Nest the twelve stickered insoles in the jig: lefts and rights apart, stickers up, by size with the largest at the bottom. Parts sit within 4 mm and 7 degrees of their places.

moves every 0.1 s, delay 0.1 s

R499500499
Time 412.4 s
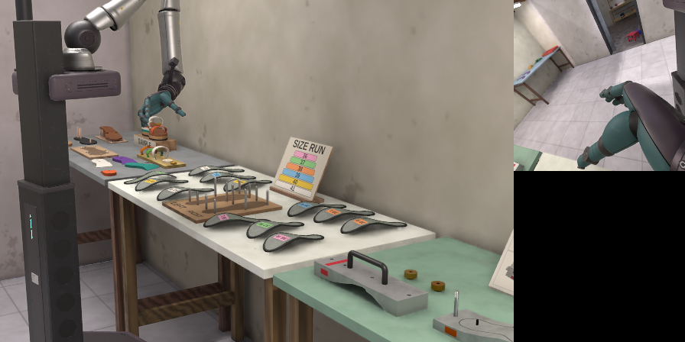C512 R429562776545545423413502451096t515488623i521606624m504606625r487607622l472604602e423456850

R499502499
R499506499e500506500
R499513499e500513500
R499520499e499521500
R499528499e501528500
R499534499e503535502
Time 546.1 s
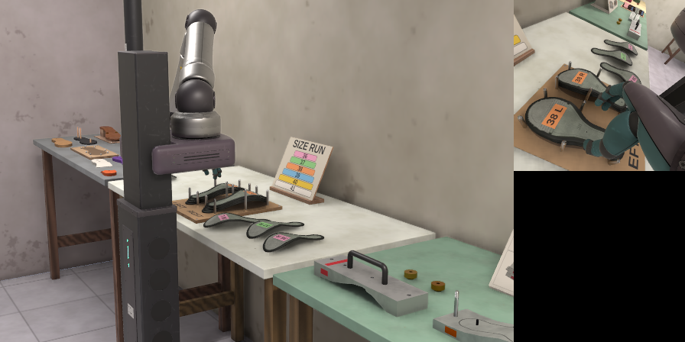C512 R461618826527595512552496415059t515510624i524583625m506584626r490540566l478539560e456493809

hold
hold
hold
B499502500
B495509500
B489519500
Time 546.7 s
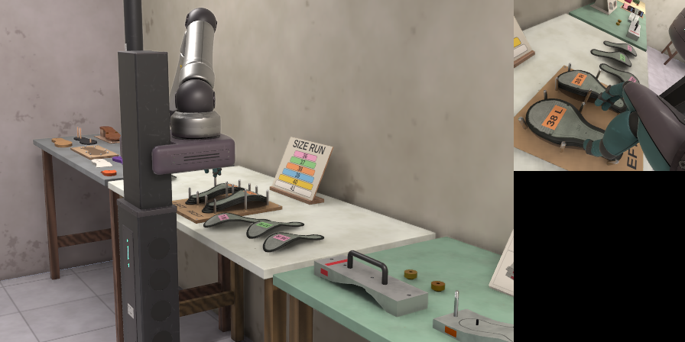C512 R461617826527595512552496415059t515510624i524583625m506584626r490540566l478539560e456493808

B482529500
B477538500
B472546501
B469552501
R500500499 B466556500
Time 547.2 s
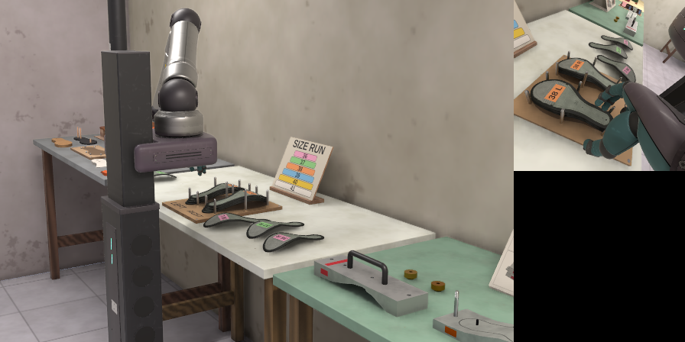C512 R445617834527595512552496415059t515510624i524583625m506584626r490540566l478539560e439493817

B465558500
B464559500
B464559501
B466557500
B469552500
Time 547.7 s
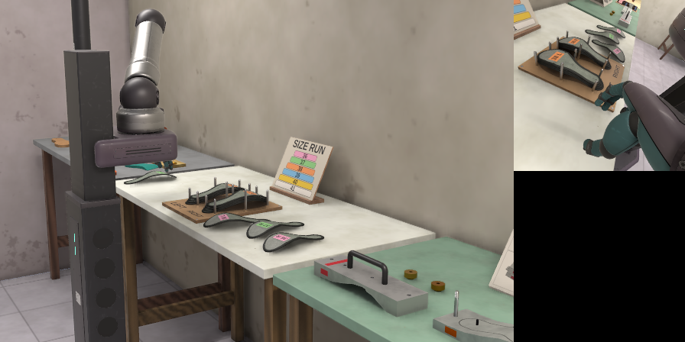C512 R414617851528595512552496415059t515510624i524583625m506584626r490540566l478539560e409493834

B472546500
B476539501
B482530501
B488521500
B494511500
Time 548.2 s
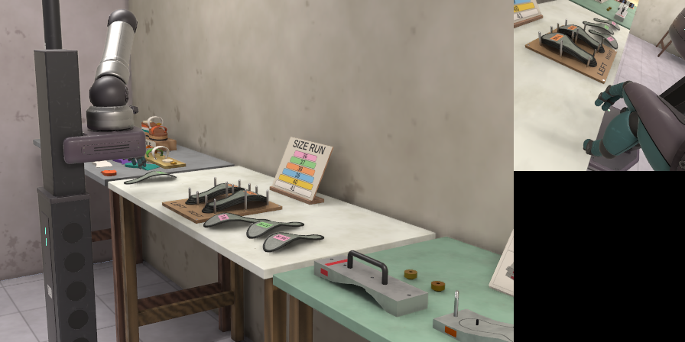C512 R390617863528595512552496415059t515510624i524583625m506584626r490540566l478539560e385493846

hold
hold
hold
hold
hold
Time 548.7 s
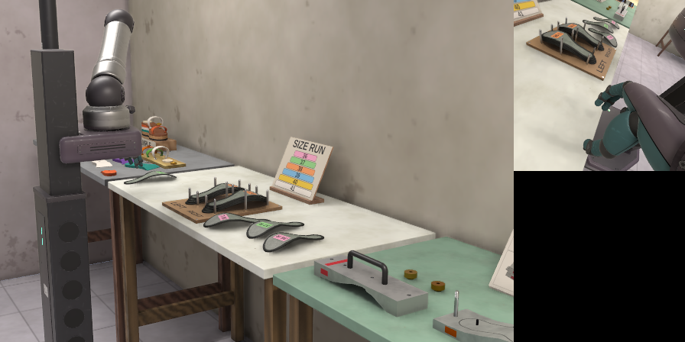C512 R388617865527595512552496415059t515510624i524583625m506584626r490540566l478539560e383493848

hold
hold
R500499499
R500495502502499500500
R500492506505498501500
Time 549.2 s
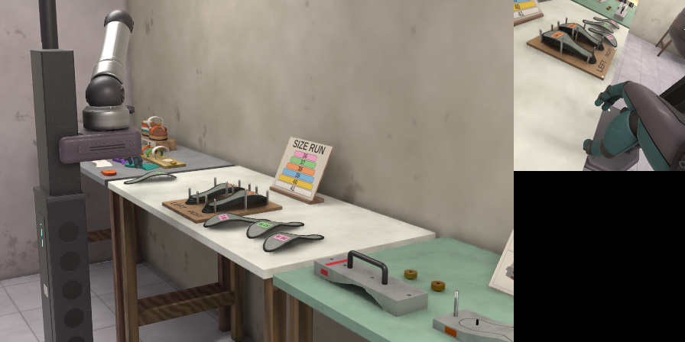C512 R388617865528595512552496415059t515510624i524583625m506584626r490540566l478539560e383493848

R499492516510497503500
R499495525515495504500
R499501535519494505500
R499507543520493505500
R498513551517495505500
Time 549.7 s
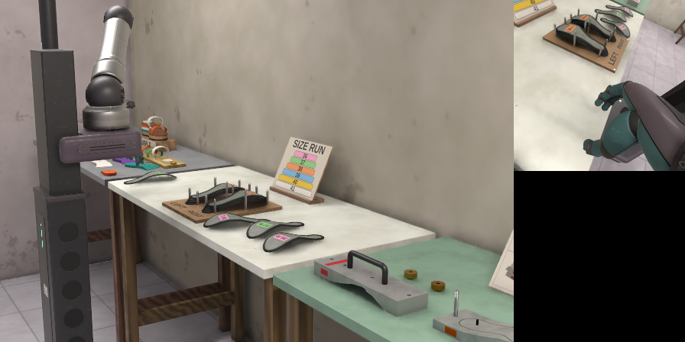C512 R387615874523593529557511418059t515510624i524583625m506584626r490540566l478539560e383489845

R497518557511496504500
R497521561501499502500
R497523561493501500500e498551534
R497524557485503498500
R497524550481504498500
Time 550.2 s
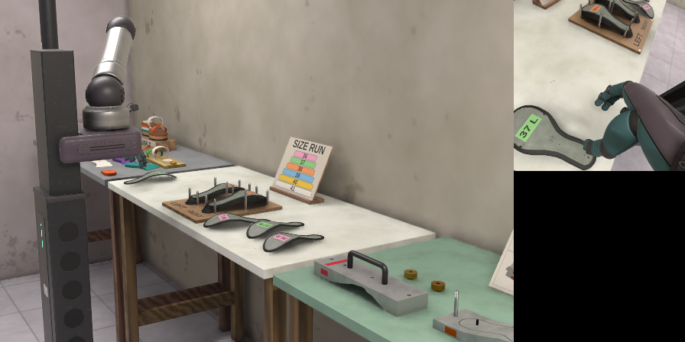C512 R386622897518592535558519421059t515510624i524583625m506584626r490540566l478539560e383498852

R497524541480505498500
R497523533482505498500
R498521523487504499500
R499517514492502499500
R499511506
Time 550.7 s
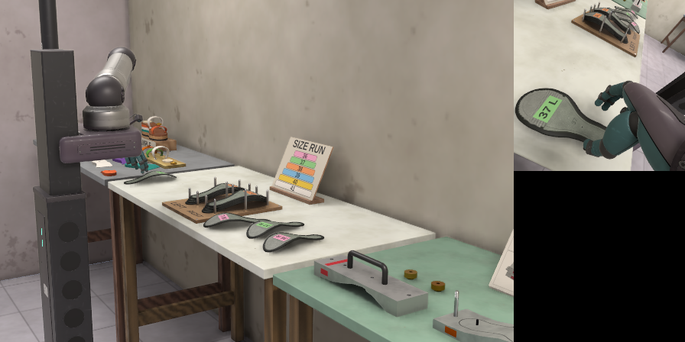C512 R385632910522597511554497416059t515510624i524583625m506584626r490540566l478539560e380525863

hold
hold
R500500499500500500500
hold
hold
R502502500
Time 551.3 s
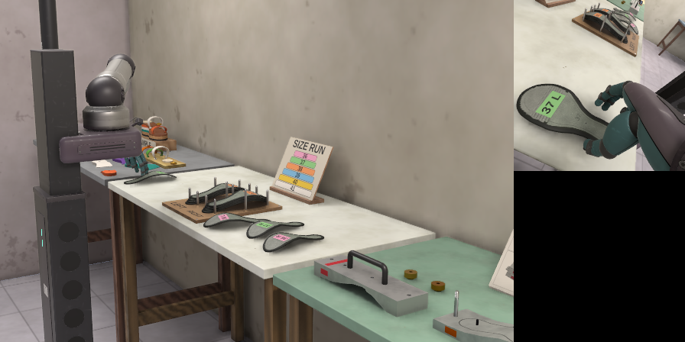C512 R385634912523597509554495416059t515510624i524583625m506584626r490540566l478539560e379531864

R504507500
R505513501500501500500
R504517500
R502515500
R500510499t500505500i500495500m500495500
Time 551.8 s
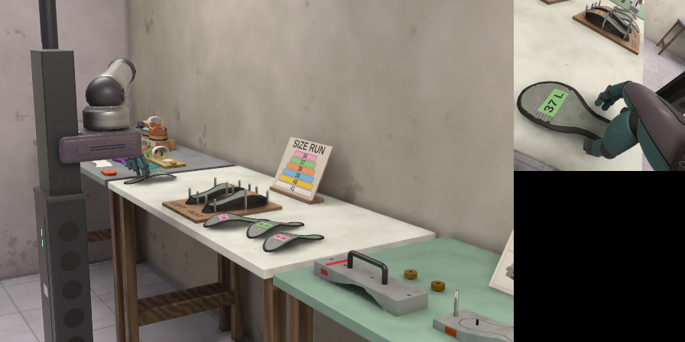C512 R386638912523597509553495415059t515510624i524583625m506584626r490540566l478539560e380534865

R500506499
Rt500505500i500495500m500494500
R500502498t500504500i500495500m500494500
Rt500504500i500495500m500494500
Rt500499500i500500499m500494500
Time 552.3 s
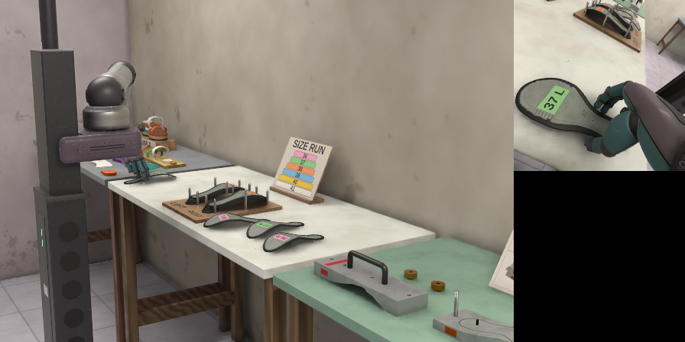C512 R386640912523597509553495415047t515515625i524577626m506576626r490540566l478539560e380537865

Rt500504500i500498500m500498499
Rt501515498i499493499m500494498r500501498l501501498
Rt502525495i499488498m500490496r500500497
Rt502527494i499487498m500488496r500500497l501500497
Rt502527494i499486498m499487496r500500497l500500497
R500499499r500500497
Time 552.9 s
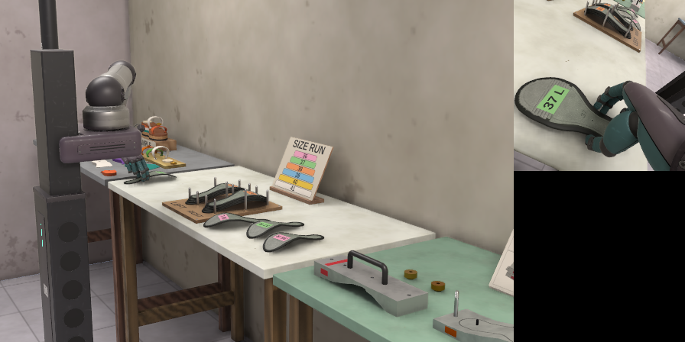C512 R386641912523597509553495415043t515517624i524575625m507573625r490540563l479539557e380537865

Rt503527494i499486497m499487496r500500497l500500498
R500495499r500500497l501501498
R500487499
R501477497r500501497l500501498
R503469494e503473496
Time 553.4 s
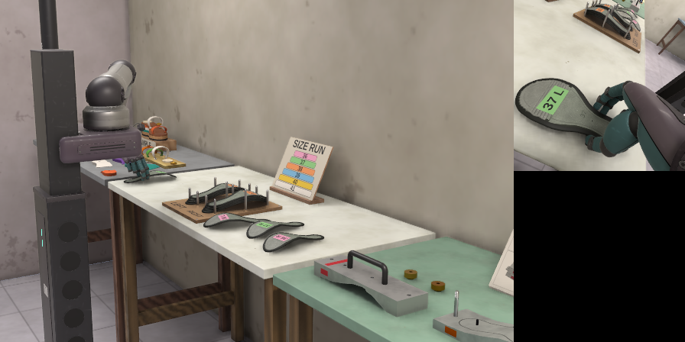C512 R386639912523597509553495415042t514516625i524574625m506573625r491540559l479541553e380536865

R511466485e508462493
R523468472t503528493r499501499l500501499e515453489
R534472459500500499500
R542476450500501499500
R545479445r500502499l500500499
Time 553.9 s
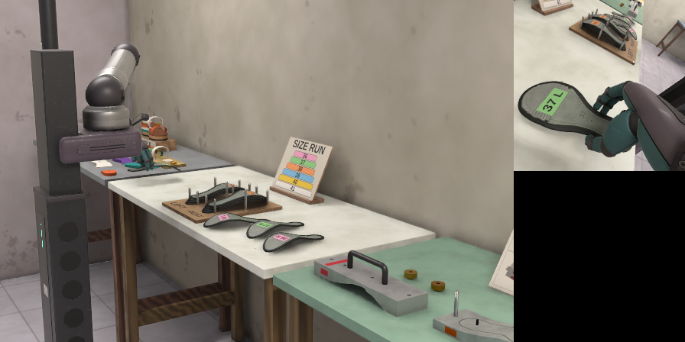C512 R393628904523597509553495415042t515516624i524575625m506573625r490542556l478542552e384521862

R546482443500501499500
R547484442
R547485442500501499500e523461475
R548486441e521464475
R548487441500501499500e519467474
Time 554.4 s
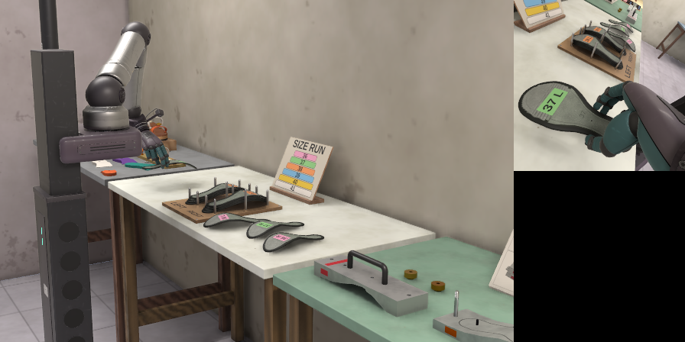C512 R411622883524597509552495415042t515517624i524575625m506573625r490543556l478542551e396503853

R548488441e519470474
R548489442
R547490442500501499500
R547490442
R547491441
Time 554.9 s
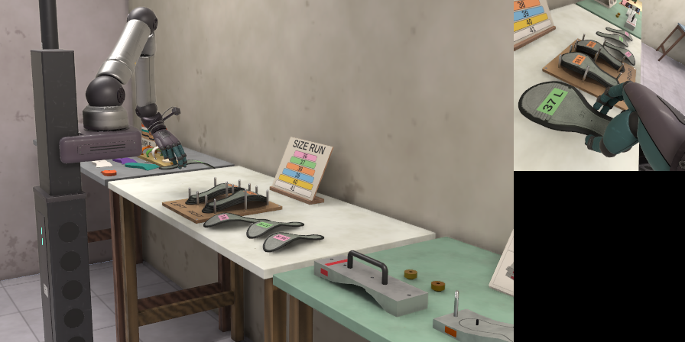C512 R430618861525596509552495415042t515517624i524575625m506573625r490543556l478542551e403491843

R548492441500501499500
R548494441e515485478
R548495441
R546498443
R543500447500501499500
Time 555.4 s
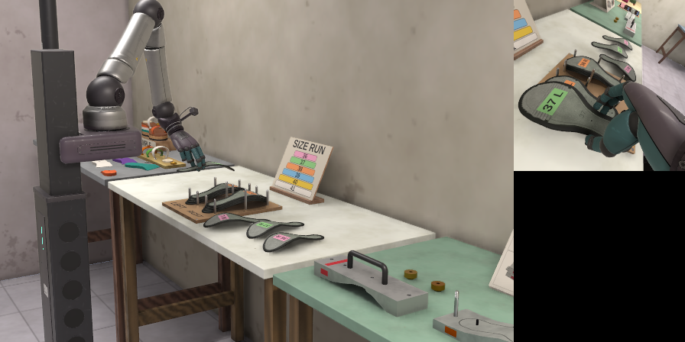C512 R449615840525596509551495414042t515516624i524575625m506573625r490543556l478542551e410484834

R535504455
R525506467
R515507479m500489497
hold
hold
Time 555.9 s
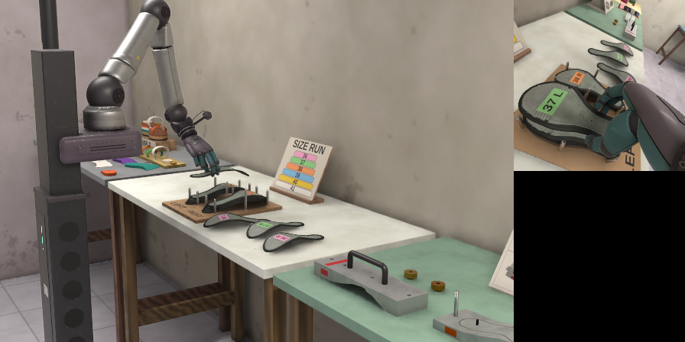C512 R461617826526596509550494414042t515517624i524575625m507573625r490543556l478542551e416484830

R501500497
hold
hold
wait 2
R499504499502499498500t503525494i499487497
R498510499504498498500t503521496i499489498m499491498
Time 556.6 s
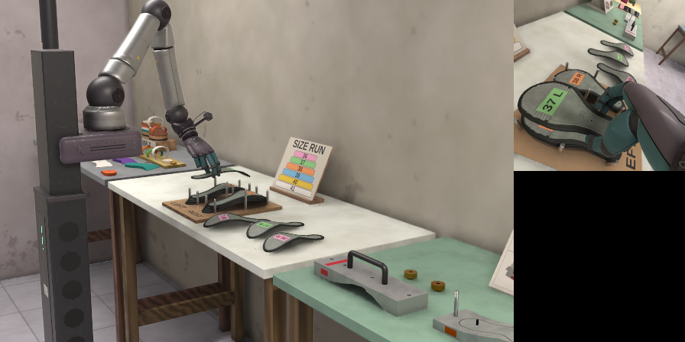C512 R461618825526596509550494414042t515517624i524575625m507573625r490543556l478542551e417485831

R497518499504498498500t502519496i499490498m499492498
R497523498t502517497i499491498m499493499
R498526498502499499500t501516497m499494499
R499527498t501515498i499492499
R500522499t501514498m500494499
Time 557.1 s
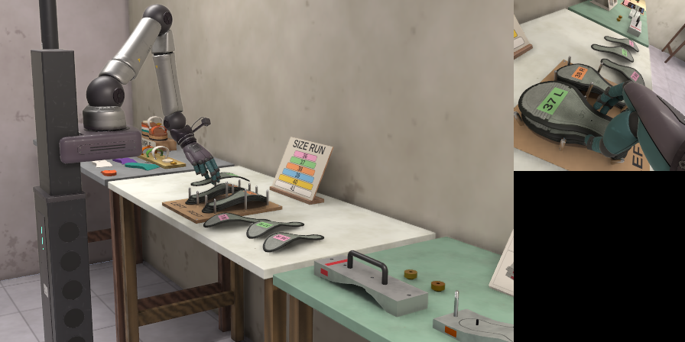C512 R461624825528595513552496414043t515516624i524575625m506573626r490543556l478542551e417490836

R500517499t501511499i500494499m500496499e501517514
R500510499t500504500i500498500m500499500
R499506498t500499500i500501500m500501500
Rt500498500i500503500m500504500
Rt500496500i500505500m500505500
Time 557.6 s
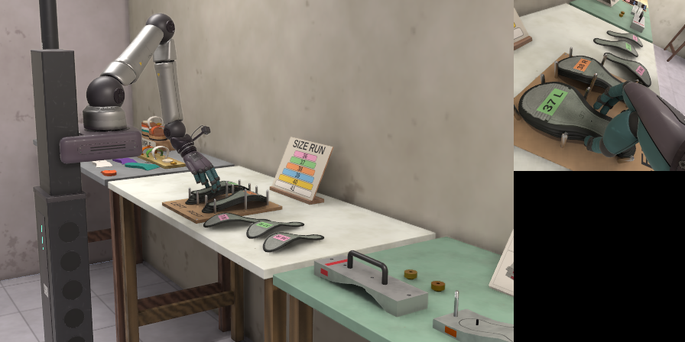C512 R461631825528595513552497415046t515514625i524576626m506574626r490543556l478542551e418497841

R500500499t500494500i500508500m500509500r500498504l500499504
Rt500497500i500505500l500499503
Rm500504500r500498506l501498506
Rl501499503
Rr500500504l500500503
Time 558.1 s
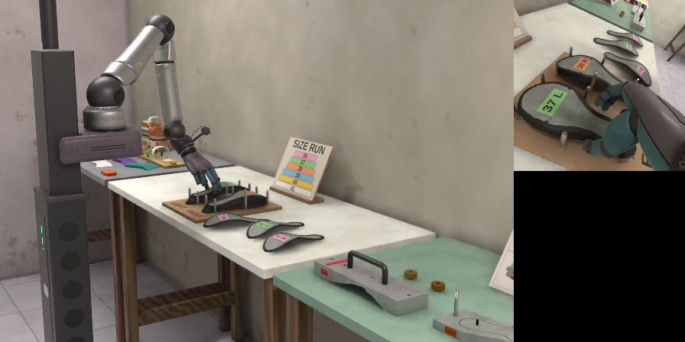C512 R461631825528595513552497415059t515510625i524584626m506584626r490541560l478540555e418497842

Rr500500502l500500502
Rr500500502
Rr500500502
Rl501500501
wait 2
R499491498
R500481497r500499500
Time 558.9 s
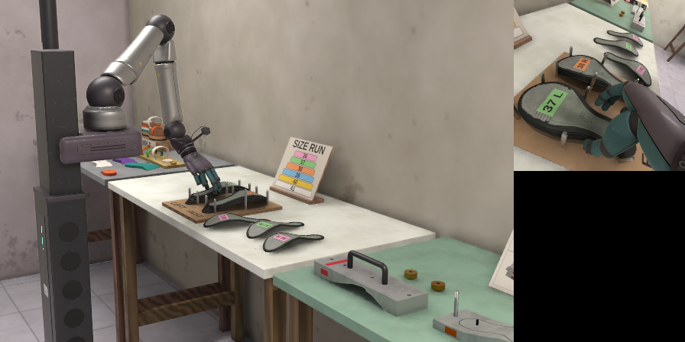C512 R461631825528595513552497415059t515510625i524584626m506584626r490541566l479539559e418497842

R504468492501500499500
R510460484501499497500
R521461471501498493500
R530466457501498489500
R537475448499498485500
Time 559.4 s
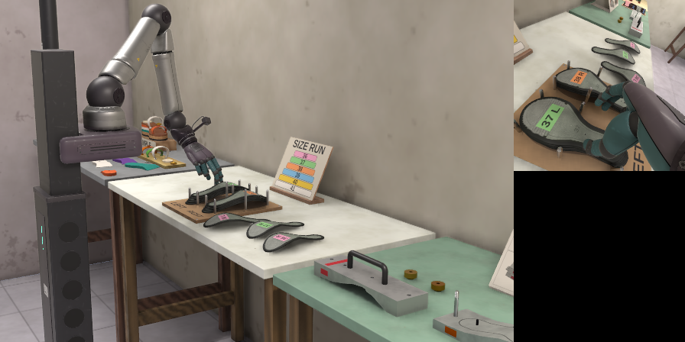C512 R463620822530594515553496415059t515510625i524584626m506584626r490540566l479539559e416488834

R541482443497499483500
R542488441494499483500
R544492440492499485500
R544496440489498489500
R545499440488498493500
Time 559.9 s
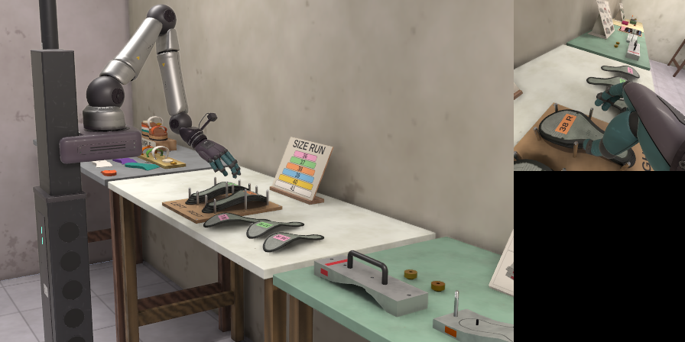C512 R480613801548587511552482417059t515510625i524584626m506584626r490540566l479539559e422490833

R546502440486498500500
R547504441485499506500
R546507443486499513500e530517486
R543508447487499518500
R540510452489499521500
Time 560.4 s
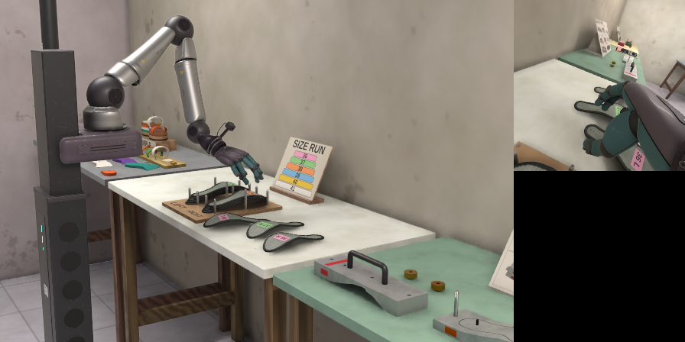C512 R498614778548588497554468423059t515510625i524584626m506584626r490540566l479539559e436499829

R536511456490500523500
R533513460492500525500
R531515464493501526500
R530517468495501526500
R529521472496501525500
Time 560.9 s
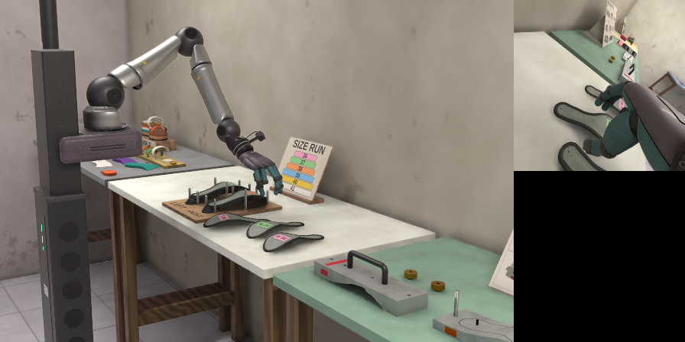C512 R511619760519597485563476426059t515510625i524584626m506584626r490540566l479539559e443510831

R526526476496501523500
R521531479497501521500
R513531483498501515500
R507526489499501509500
R502517494
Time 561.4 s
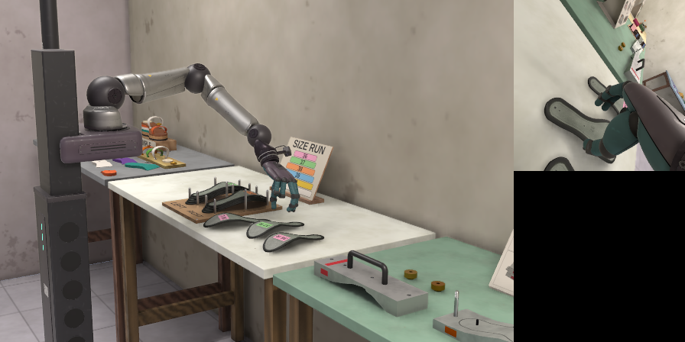C512 R520629751490597480567492426059t515510625i524584626m506584626r490540566l479539559e449540836

hold
hold
hold
R499500500500500500500
hold
R499501500
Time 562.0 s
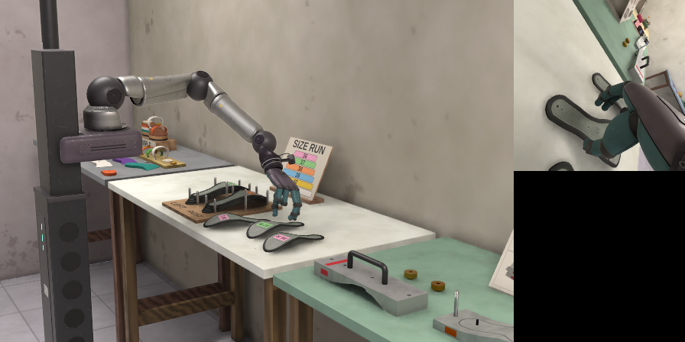C512 R520634750486597480567494426059t515510625i524584626m506584626r490540566l479539559e451544834

R499508500
R499515500
R499519500
R499517500t500504500i500495500m500495500
R500512499
R499507499t500504500i500495500m500494500
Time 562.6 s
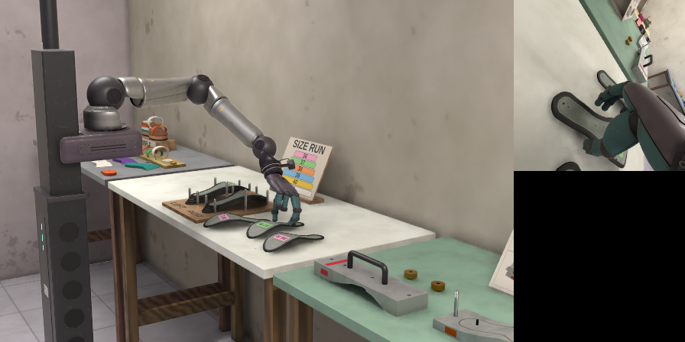C512 R520639750486597480567494426057t515511625i524582626m506582626r490540566l479539559e451548834

Rt500504500i500495500m500494500
Rt500504500i500494500m500494500
Rt500499500i500494500m500499500
Ri500494500m500500499
Rt500506499i500497499m500496498
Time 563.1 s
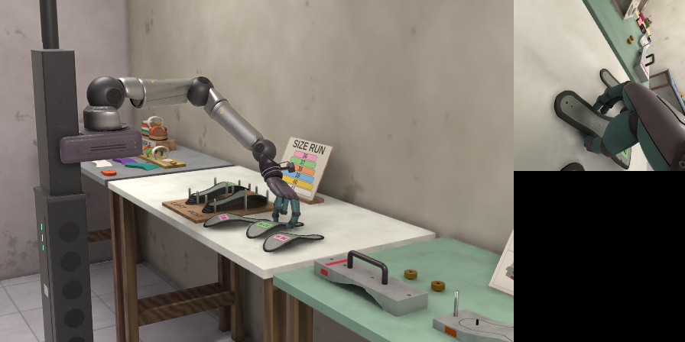C512 R520640750486597480567494426046t515514625i524574626m506576626r490540566l479539559e451549834

Rt501518497i499494498m500491497r500501498l500500498
Rt502527495i499490498m500487497r500500497
Rt502528494i499488497m500487496r500500497l500500497
R500498499i499487497m499486496r500500497
R500491499r500500497l501501498
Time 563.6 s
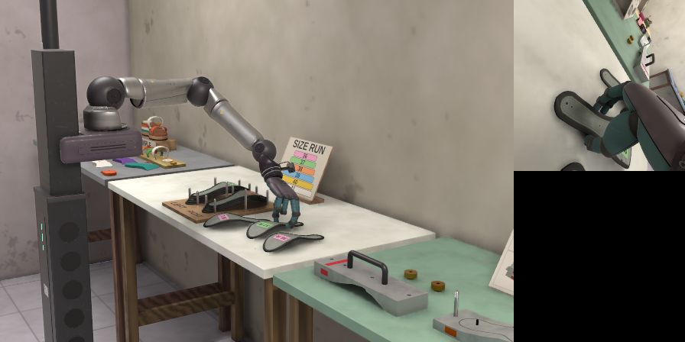C512 R520640750486597480567494426043t515516624i524572625m507575625r490540563l479540557e451549834

R499481499r500500497l501501498
R498468501500497500500r500500497l500501498
R496459503500494500500
R493459508500487500500r500501498l500500498
R489464511500481501500
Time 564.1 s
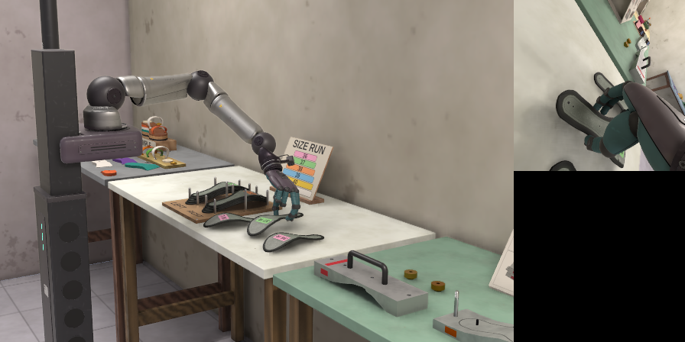C512 R520633750487597479569494428042t516515624i524572625m506574625r490540559l479541554e451542834

R486473513500477501500
R484479514500475501500r499501499l500501499
R484483514499474500500
R484485516499473500500
R485486516499472500500r500501499
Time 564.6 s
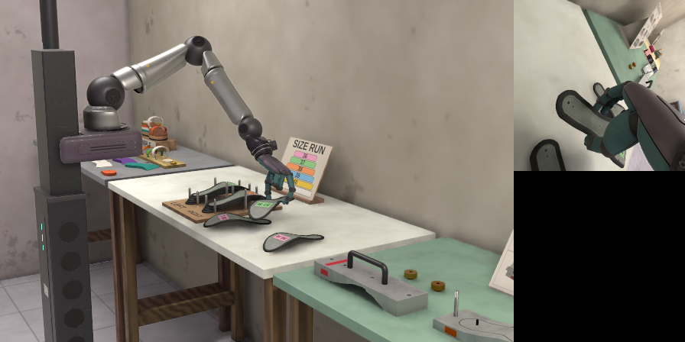C512 R515623755492597476586495449042t516515624i524572625m506574625r490542557l478542552e450511823

R486486517500472500500
R487487517500472500500
R487489517501472499500
R486490517501473499500
R486491516501473499500
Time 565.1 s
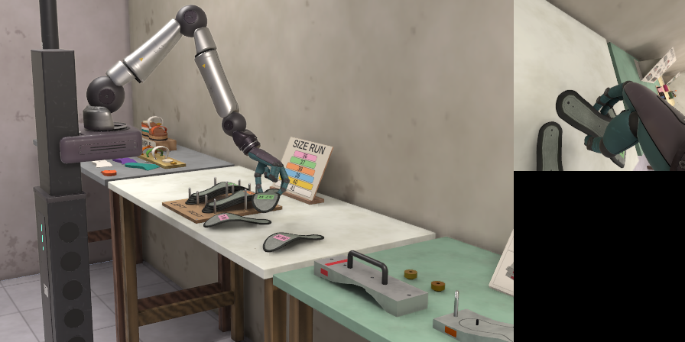C512 R510618761500596473599495484042t516515624i524572625m506574625r490542556l478542551e448490794

R485492516501473500500
R485493515500473500500
R484494515500473500500
R484494515500473500500
R484495515500473500500
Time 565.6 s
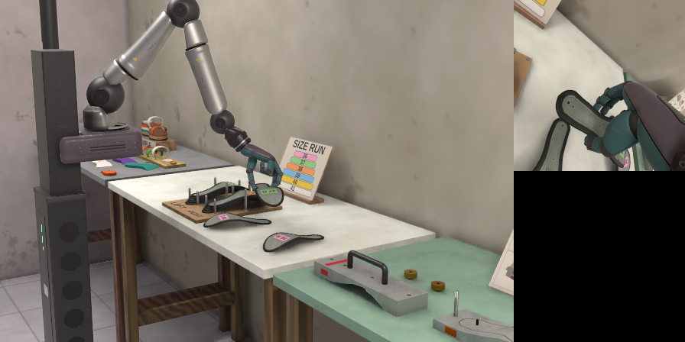C512 R505616767510596476598495519042t516515624i524572625m506574625r490542556l478542551e444484775

R484496515500472500500
R485496514500472500500
R485496514500473500500
R485496514500473500500
R484497514500473500500
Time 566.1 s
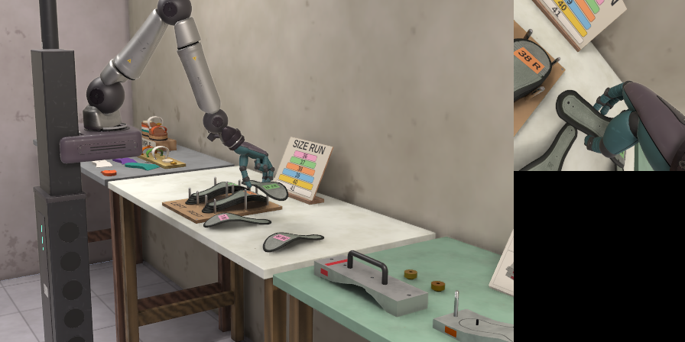C512 R500614773518596480585495553042t516515624i524572625m506574625r490542556l478542551e440482760

R484497514500473500500
R484498514500473500500
R485498514501474500500e481519442
R487498513500475500500e483520447
R488497512500475499500e490512470
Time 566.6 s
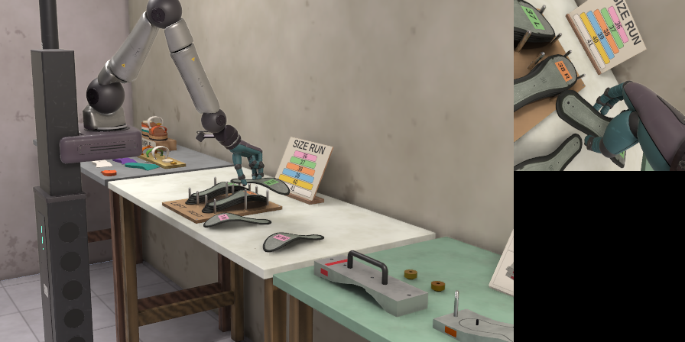C512 R494613779523596488561495579042t516515624i524572625m506574625r490542556l478542551e434485743

R488497512500474499500t500527494i499488498m500486496r500501499e500501498
R486499514500473499500e508494517
R484500514500472500500e511492525
R483500514500472500500e512494525
R483500514500472500500e511496522
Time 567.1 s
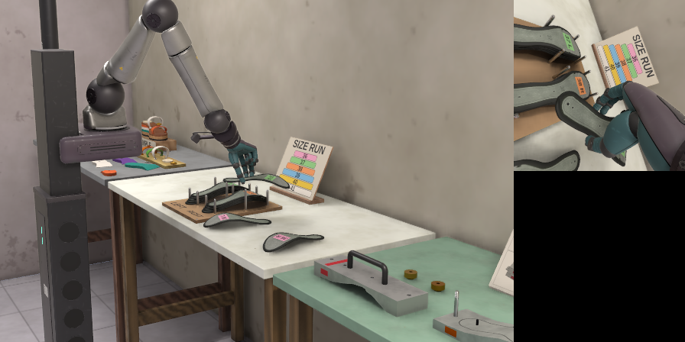C512 R490613784527596497531494595042t514516624i524571626m507574625r490543556l478542551e433487739

R484500514499473500500t503527494e511498519
R485501514499473500500
R485501514500473500500
R486502514500473500500
R485503515500473500500
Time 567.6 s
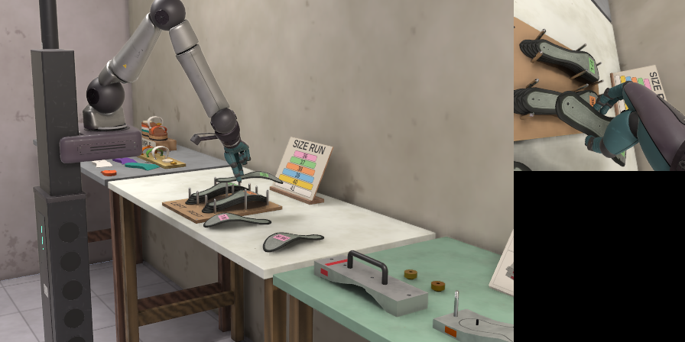C512 R485613790527596506495495600042t514516624i524571626m507574625r490543556l478542551e438486746

R486503514500473500500
R486505514500473500500
R487506513500474500500e514509511
R488508511500478500500
R491509509500484500500
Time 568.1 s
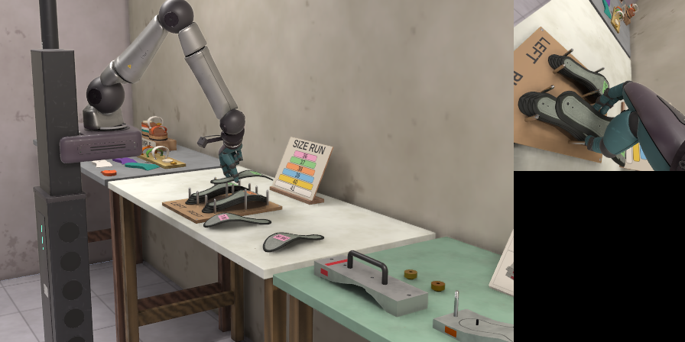C512 R479615796523596515460495592042t515516624i524571626m507574625r490543556l478542551e443488752

R494507506500490500500t504527494
R496505503
hold
hold
hold
